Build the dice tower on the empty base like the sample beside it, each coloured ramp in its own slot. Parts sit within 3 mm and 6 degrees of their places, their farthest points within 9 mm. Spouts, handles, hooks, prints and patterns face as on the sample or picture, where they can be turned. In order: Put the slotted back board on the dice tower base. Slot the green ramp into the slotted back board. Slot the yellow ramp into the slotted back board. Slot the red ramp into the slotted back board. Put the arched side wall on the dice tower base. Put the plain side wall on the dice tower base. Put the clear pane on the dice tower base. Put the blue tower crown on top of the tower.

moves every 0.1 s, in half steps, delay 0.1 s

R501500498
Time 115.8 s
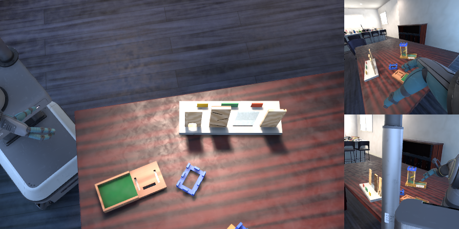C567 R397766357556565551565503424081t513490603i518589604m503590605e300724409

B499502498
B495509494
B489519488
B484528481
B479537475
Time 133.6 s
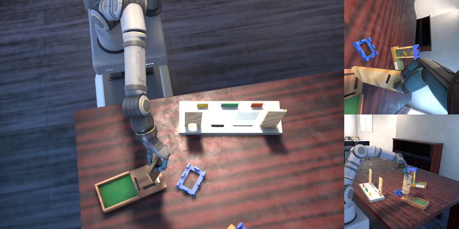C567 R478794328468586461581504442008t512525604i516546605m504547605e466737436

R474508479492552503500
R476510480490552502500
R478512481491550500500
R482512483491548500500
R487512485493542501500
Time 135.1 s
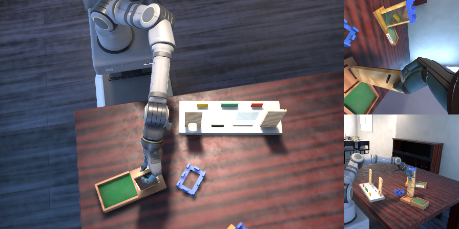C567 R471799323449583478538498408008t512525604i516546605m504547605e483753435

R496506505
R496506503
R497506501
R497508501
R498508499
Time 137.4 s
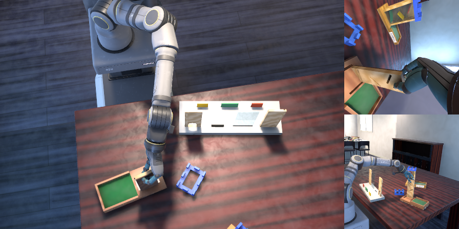C567 R471805324447582479536499407007t511526604i518545605m502546605e485757435

R498502499500500500500t500499500i500501500m500501500
Rt500499500i500502500m500502500
Rt501499500i500502500m500502500
Rt501496500i500507500m499507500
Rt502493500i500511500m500510500
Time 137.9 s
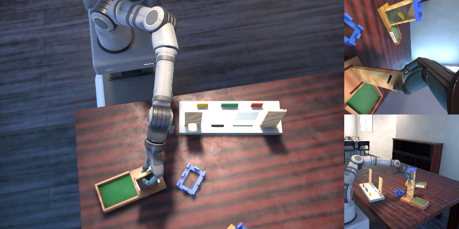C567 R472805323446582479536500407013t511523605i517548605m502549605e485757435

Rt501496500m501509500
Rt501499500m502505500
R498496499t501502500
R504482502
R509462504e501496507
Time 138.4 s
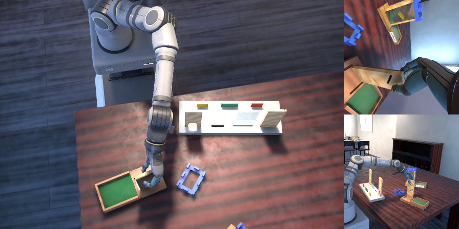C567 R472804323447582479536500407026t513520605i517559605m503558605e485757435

R524446511498500490500e501486516
R536438517495502482500e500476524
R553448527492502470500e502464538
R564464537489502462500t500503500i500498500m500497500e503460550
R575482548488500455500t500505499m500499500e502456561
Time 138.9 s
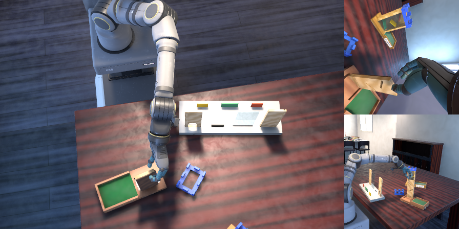C567 R480795327457587476535492407025t513521605i517558605m503558605e485752440

R582494556488500450500t501515496i500492498m500496499
R586502567491502449500t500501500i500499500m500499500
R588506572493502448500t500507498i500495499m500497499
R591508580498502448500t499494502i500502501m500500501
R592510587500502449500
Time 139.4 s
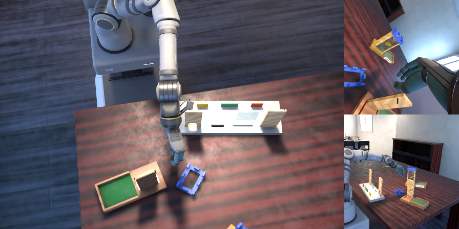C567 R496795338484594470530476408012t513529603i517553604m503555605e485745451

R593512594504502449500
R593514599507502448500
R591518602510502450500
R588522605512502450500
R584526608516502452500
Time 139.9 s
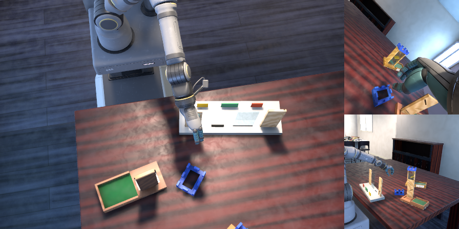C567 R515798356517595473519470406019t512524605i517555605m503555606e479736463

R577534609520504452500
R571540608522504453500
R563542607523504456500
R557544604523502456500
R550550605523502456500
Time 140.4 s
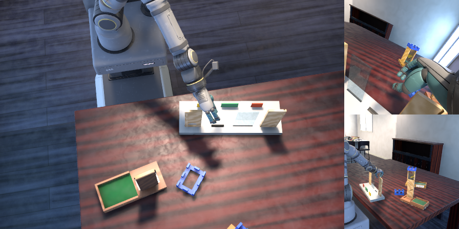C567 R531806379547587485506480402019t512524605i517555605m503555606e463726460

R539570600526502455500
R526584594528502455500
R512590578526502459500
R500586562523502465500
R491574542518504471500
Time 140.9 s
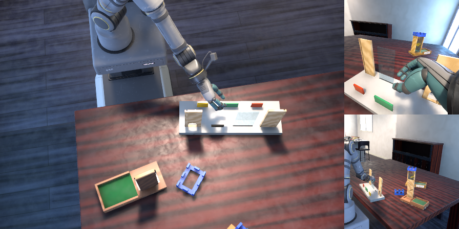C567 R537821397569572496500494400019t512524605i517555605m503555606e464728452

R485560526513504477500
R487540514509504485500
hold
hold
R498502499
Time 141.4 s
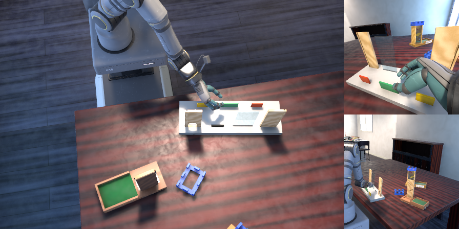C567 R536829400576565498498500400019t512524605i517555605m503555606e467732447

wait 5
R499500497
hold
hold
hold
R505514498
R512530497
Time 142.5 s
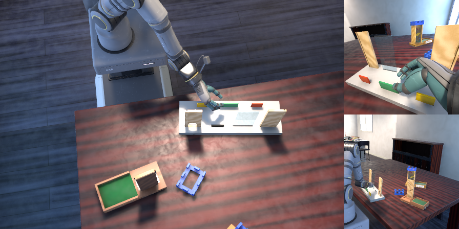C567 R536829400576565499498500400019t512524605i517555605m503555606e467732447

R519542498
R519544498
R516538499
R513532500
R509522500
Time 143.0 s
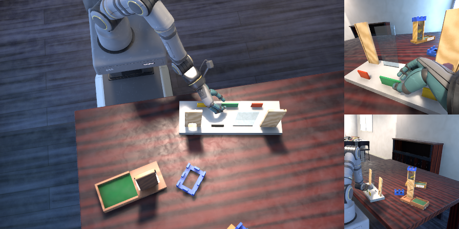C567 R539837400576565499498500400019t512524605i517555605m503555606e473737444

hold
R501504498502500501500
Rt500504500i500498500m500496500
Rt500506500i500496500m500494500
Rt500506500i500496500m500494500
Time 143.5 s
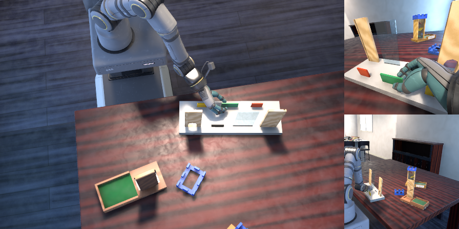C567 R540839400576565499498501400014t512526605i517554605m503552606e475739443

Rt500506499i500495500m500494499
Rt500505500i500495500m500494500
Rt500505500i500495500m500494500
Rt500499500i500495500m500495500
R498500499i500495500m500500499
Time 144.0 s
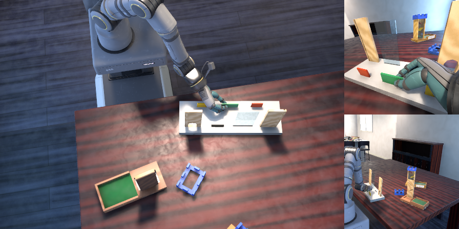C567 R540839400576565499498501400002t512531605i517547606m503545606e475739443

Rt500503499m500497499
Rt501510498i500498499
Rt501514496i500496497m501495498
Rt502516494i500494496m501495497
R498496499t501514495i499492497m501494497
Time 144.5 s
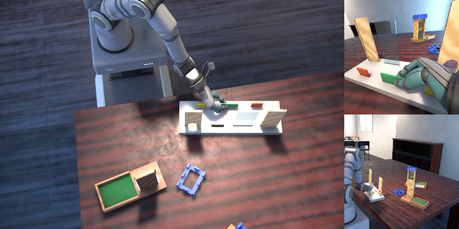C567 R540839400576565499498501400000t513533605i518546605m504545606e475739443

R498482499i499492497
R498468499
R498458499
R498456499
R498466499
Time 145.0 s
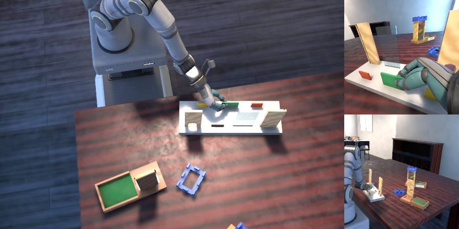C567 R540834400576565499498501400000t513533605i518545605m504545606e473737444

hold
hold
hold
hold
R492480503497492507500
R483462508495484515500
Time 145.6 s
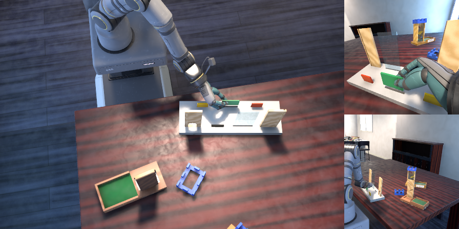C567 R540831400576565499498501400000t513533605i518545605m504545606e470734446

R472450513493476525500
R462448515494470532500
R455454516491466538500
R450458516492464540500
R447464515492464540500
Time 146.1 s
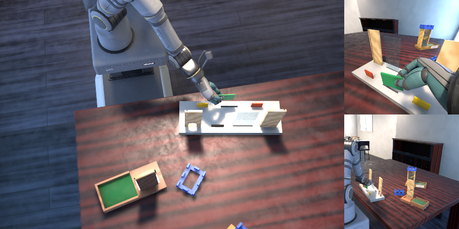C567 R535824402564576507513498401000t513533605i518545605m504545606e461727451

R448466513492464540500
R447470510492464540500
R446470508492464540500
R445472505492464540500
R445472500490464540500
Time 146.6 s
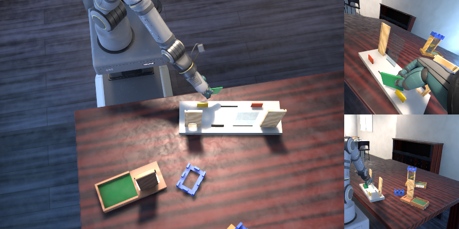C567 R523817406536592515539500408000t513533605i518545605m504545606e448722458

R445474499491464538500
R446476497493464539500
R446478492493464539500
R445478490492464540500
R443478484490464540500
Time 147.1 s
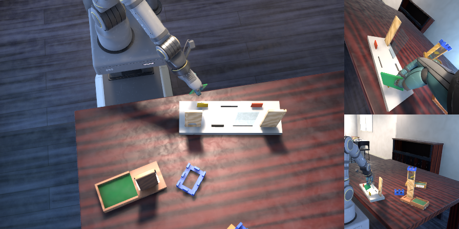C567 R513813405510598515558506419000t513533605i518545605m504545606e444721461

R443480480490464540500
R443480475491464538500
R443482471493464539500
R444484465491462538500
R444486460491462538500
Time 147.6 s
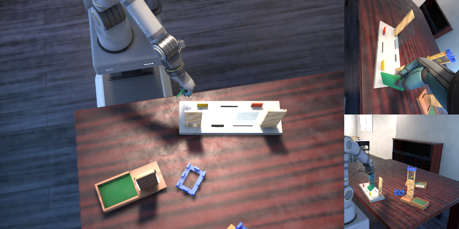C567 R500809401479597507574521436000t513533605i518545605m504545606e442720463

R445488457491462538500
R445488452491462538500
R446492446491462538500
R446494441489460537500
R448498436490460535500e505506465
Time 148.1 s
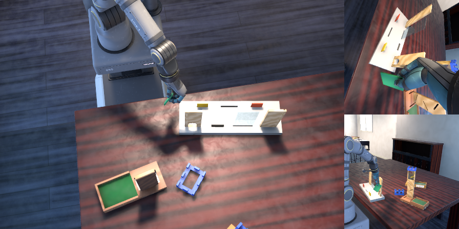C567 R490807393457590494581535452000t513533605i518545605m504545606e443721460

R450500432490460535500
R451504426491460533500
R455508421491458533500
R457514418492456532500
R460520417492456532500
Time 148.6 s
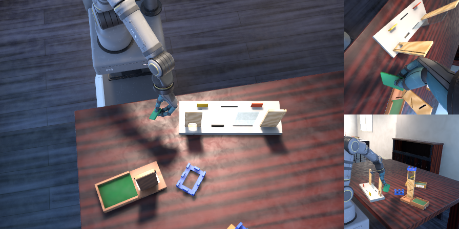C567 R479807378441576472580553474000t513533605i518545605m504545606e445723451

R463526414493456530500
R465532415493456530500
R471538416491456529500
R472544418491456529500
R477550423491454529500
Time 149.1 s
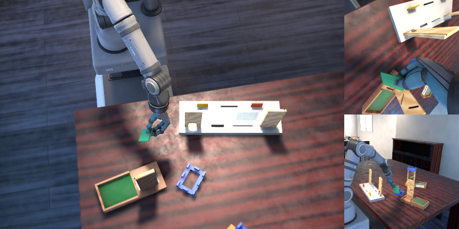C567 R473812362438563453574567492000t513533605i518545605m504545606e446726442

R481554427493454530500
R485558433494454528500
R489564439494454528500
R492568447493454530500
R494570455493456530500
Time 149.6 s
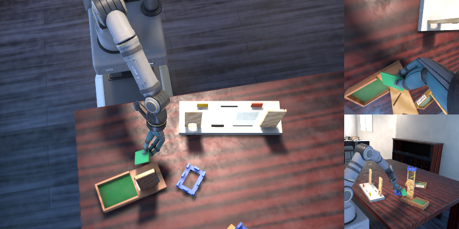C567 R469822347445549432559580509000t513533605i518545605m504545606e449733431

R497566463491458529500
R499560469492460527500
R502548472492466523500
R504536478493472519500
R503522484496482514500
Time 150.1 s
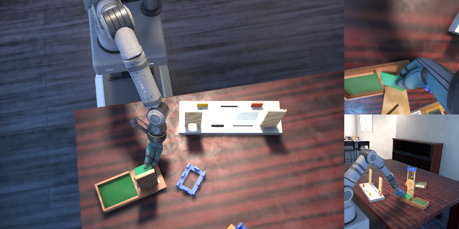C567 R469835339459534415537591519000t513533605i518545605m504545606e456742423

R502512492
hold
hold
hold
R500498500
R501498498500498500500
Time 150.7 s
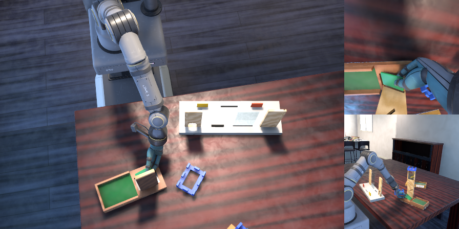C567 R470837337463531413532593520000t513533605i518545605m504545606e457743423

R504498497501498503500
hold
R503500495
R503500495
R502500492
R502500492
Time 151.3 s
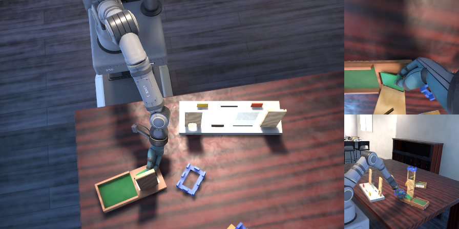C567 R471837336463531412530593520000t513533605i518545605m504545606e457744422

hold
hold
R501498498
hold
hold
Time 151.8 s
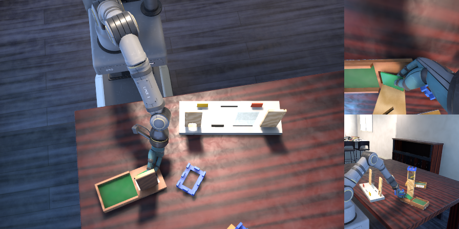C567 R471837335463531412530593520000t513533605i518545605m504545606e457745422

hold
R499500493502496501500
R499498488504490502500
R500498482505486503500
R500496482505486503500
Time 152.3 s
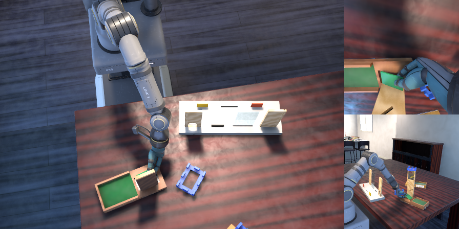C567 R472836335465532412529593522000t513533605i518545605m504545606e455745421

R497498483
Ri500494498m500493497
hold
hold
hold
